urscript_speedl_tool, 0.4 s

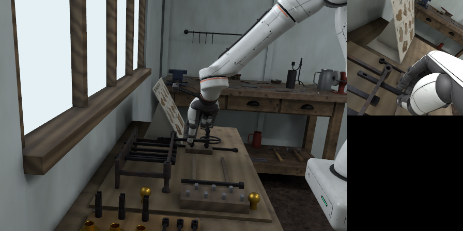R 85 380 1117, -15 99 3, 7 -2 100, 4, tips 21 54 176, 34 79 178, 9 80 178, -14 61 79, -31 60 72. Base. Camera 481, 1 26 97, 100 -5 0

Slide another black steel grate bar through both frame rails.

speedl(in_tool([0.079, 0.000, 0.015, 0.00, 0.00, 0.00]), a=5)
rq_move(255)
set_thumb([-0.003, -0.036, 0.015])
set_index([0.003, 0.018, 0.006])
set_middle([0.002, 0.018, 0.009])
set_ring([0.000, 0.000, 0.000])
set_little([0.000, 0.000, 0.000])
set_base([0.000, 0.000, 0.000])
